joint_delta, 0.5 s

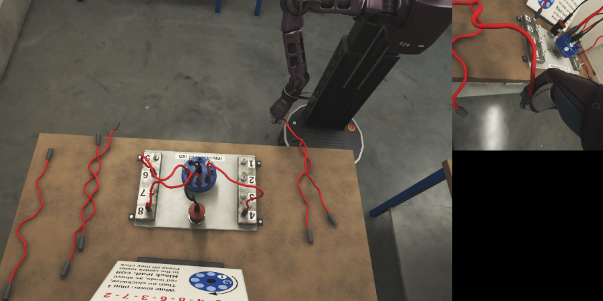R joints -22 98 -26 113 34 -39 99, 330 -442 912, -13 11 -99, 78 -61 -17, 9, tips 8 29 105, 18 47 106, 2 53 108, -8 33 56, -18 33 50. Torso joints 771. Base. Camera 1061 -721 2069, -44 5 -90, -5 100 8

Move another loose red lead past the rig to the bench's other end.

R489677458358618848521491t508524489i499490497m502487495r500500500l500500500 B500500500
